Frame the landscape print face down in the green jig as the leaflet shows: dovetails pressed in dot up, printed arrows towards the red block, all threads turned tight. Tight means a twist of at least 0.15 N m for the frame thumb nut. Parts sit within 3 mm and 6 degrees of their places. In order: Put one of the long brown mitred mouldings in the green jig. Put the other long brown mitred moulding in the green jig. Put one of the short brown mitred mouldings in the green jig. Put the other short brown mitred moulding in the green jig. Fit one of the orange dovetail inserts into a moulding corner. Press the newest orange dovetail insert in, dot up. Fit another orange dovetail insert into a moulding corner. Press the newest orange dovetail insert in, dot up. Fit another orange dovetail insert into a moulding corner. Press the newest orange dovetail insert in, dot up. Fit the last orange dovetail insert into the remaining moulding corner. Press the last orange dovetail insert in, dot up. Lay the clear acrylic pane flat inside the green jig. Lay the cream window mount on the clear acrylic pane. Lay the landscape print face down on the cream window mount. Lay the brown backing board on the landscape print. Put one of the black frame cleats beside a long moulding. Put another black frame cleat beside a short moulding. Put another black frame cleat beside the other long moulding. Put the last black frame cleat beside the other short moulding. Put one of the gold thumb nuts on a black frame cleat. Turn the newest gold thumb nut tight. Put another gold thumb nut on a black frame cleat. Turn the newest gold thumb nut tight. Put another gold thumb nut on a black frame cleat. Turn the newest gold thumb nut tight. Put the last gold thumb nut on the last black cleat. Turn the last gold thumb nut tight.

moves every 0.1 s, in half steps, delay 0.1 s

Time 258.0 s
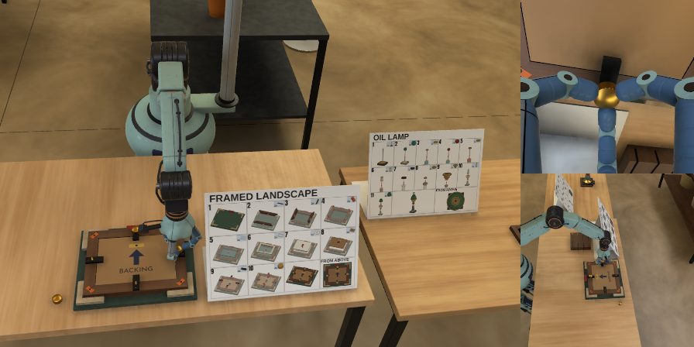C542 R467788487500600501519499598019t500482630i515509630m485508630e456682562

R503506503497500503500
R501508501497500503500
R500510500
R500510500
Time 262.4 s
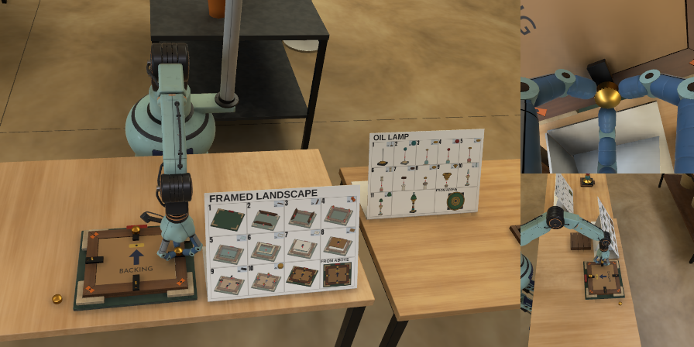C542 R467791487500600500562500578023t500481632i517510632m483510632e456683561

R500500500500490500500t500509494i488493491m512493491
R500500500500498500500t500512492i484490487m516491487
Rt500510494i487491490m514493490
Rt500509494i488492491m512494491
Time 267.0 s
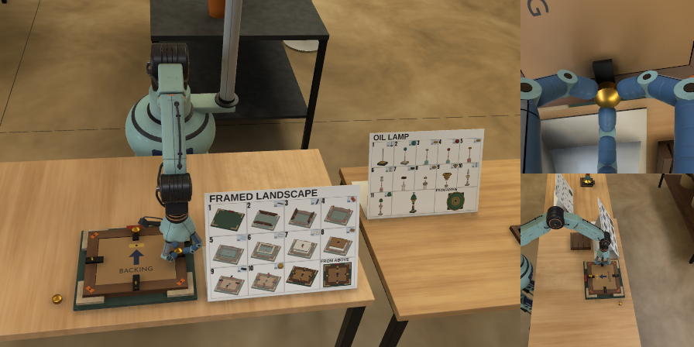C542 R467791487500600500550500587021t500482633i516510633m484509632e456683561

Ri491494494m509495495
Rt500506497i492494495m508496496
hold
Ri493495495m507497496
R501496499t500505498i493495496
Rt500504498i494495496m506497497
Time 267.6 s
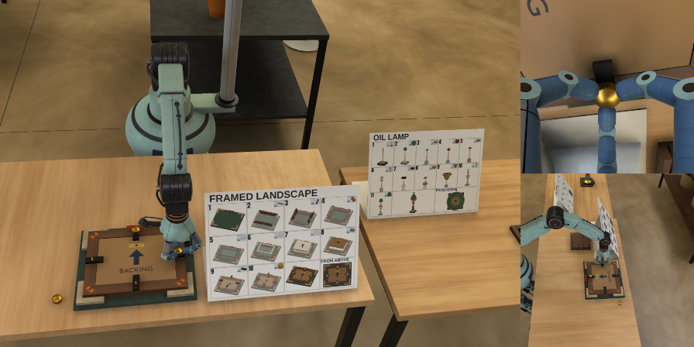C542 R467791487500600500550500587019t500483632i515509632m485509632e456683561

Rm505497497
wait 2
R500498500500516500500
R500498500500538500500
R500498500500566500500
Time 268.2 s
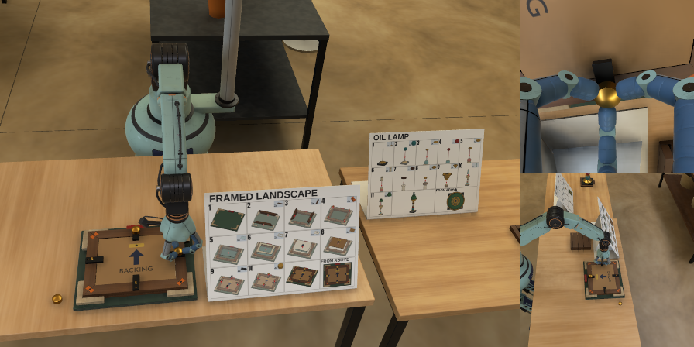C542 R467791487500600500554500584019t500482632i515509633m485509632e456683561

R500498500500590500500t500502498i496498497m503498498
R500498500500602500500
R500498500500604500500t500503498i495497497m503497498
R500500500500604500500t500505498i493496496m505496497
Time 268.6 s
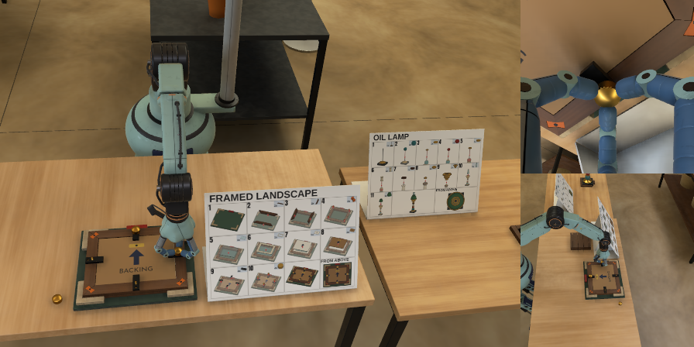C542 R467791487500600500593500537020t500482632i516508633m485509632e456682561

R500500500501604499500t500506497i492496495m506496496
R500498500501604499500
R500498500500604500500t500505497m505496496
R500498500500604500500
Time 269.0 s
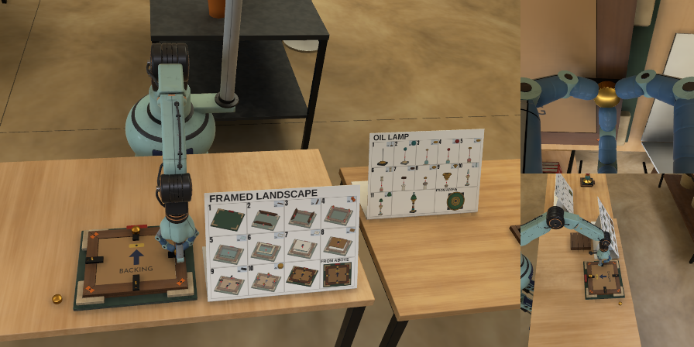C542 R467791487500600501592500460019t500482632i516508633m485509632e456683561

R500498500500606500500m504496497
R500500500500604500500i493497496
R500498500500602500500t500504497
R500498500500604500500
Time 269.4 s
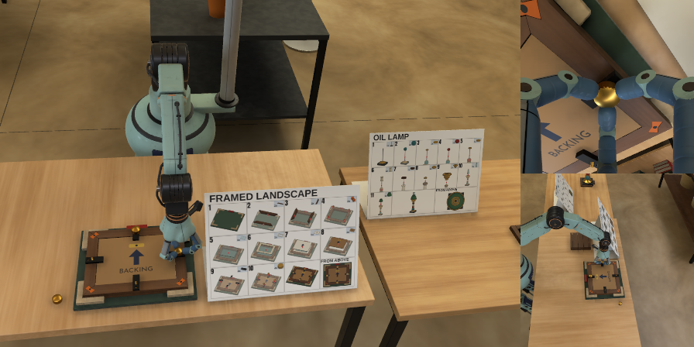C542 R467791487500600500536500407019t500482632i516508632m485509632e456683561

R500500500500600500500t500503498i495498497m504498498
R500498500500586500500t500501499i498499499m501499499
R500498500500560500500t500499500i501500500m499501500
R500500500500510500500t500497500i503502500m497501500
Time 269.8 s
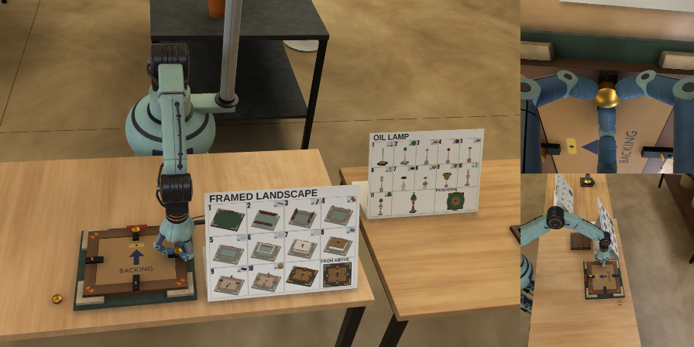C542 R467791487500600501465500406020t500482632i516508633m484509632e456683561

R500500500500462500500t500496500i503502500m497502500
R500500500500428500500
R500500500500408500500i502501500
R500500500500400500500i501501500
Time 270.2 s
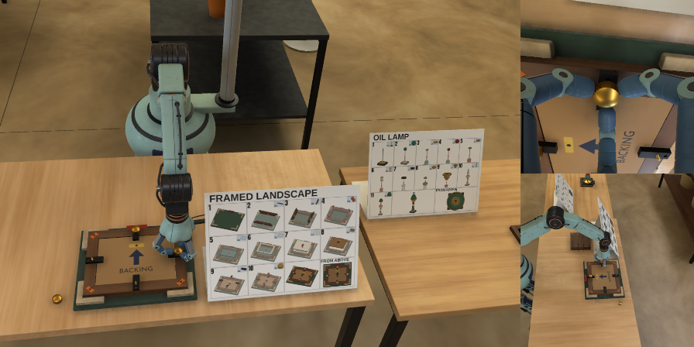C542 R467791487500600500483500401027t500478632i519510633m481511632e456683561

R500500500500398500500
R500500500500398500500m499500500
R500500500500398500500
R500500500500398500500
